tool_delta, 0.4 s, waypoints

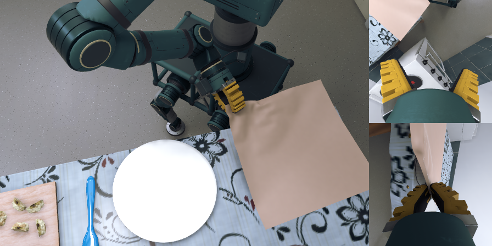R 122 775 415, 51 43 -74, 33 -90 -29, 0. L 544 434 458, 0 100 0, 54 0 84, 87. Camera 839, -1 90 43, 100 1 0

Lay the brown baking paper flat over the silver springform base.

R478549513505500491500 L500500500500500500501
